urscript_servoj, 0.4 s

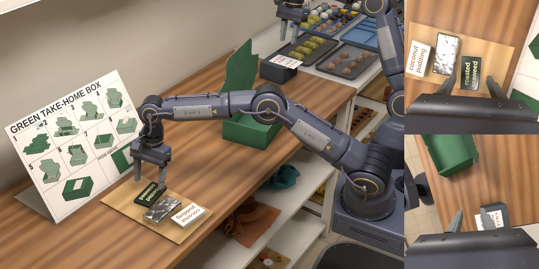R joints 2 30 -7 53 -5 96 -84, 537 -317 218, 0 20 -98, 96 -26 -6, 41. L joints 6 55 -37 37 3 80 67, 615 472 63, -1 17 -98, 100 4 0, 71. Torso joints 392. Base. Camera -158 1454 1065, 43 -71 -56, -86 -51 -1
servoj([0.0435, 0.5192, -0.1198, 0.9299, -0.0838, 1.6735, -1.4617]) # right
rq_move(161) # right
servoj([0.1006, 0.9609, -0.6429, 0.6464, 0.0439, 1.3995, 1.1635]) # left
rq_move(91) # left
set_torso([0.392])
set_base([0.000, 0.000, 0.0000])

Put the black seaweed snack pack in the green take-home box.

servoj([0.1125, 0.9909, -0.6374, 0.7090, 0.0487, 1.3116, 1.1751]) # left
rq_move(105) # left
set_base([0.000, 0.000, -0.0003])
